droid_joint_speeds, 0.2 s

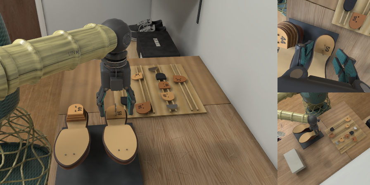R joints 130 54 59 119 -70 -82 -42, 623 -241 139, 0 0 -100, 99 17 0, 72. Torso joints 443. Base. Camera 694 -889 655, -1 82 -58, 100 3 3

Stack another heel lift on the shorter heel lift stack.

[0.03, -0.13, 0.15, -0.12, 0.13, -0.15, -0.39, 0.36, -0.007, 0.000, 0.000, 0.00]
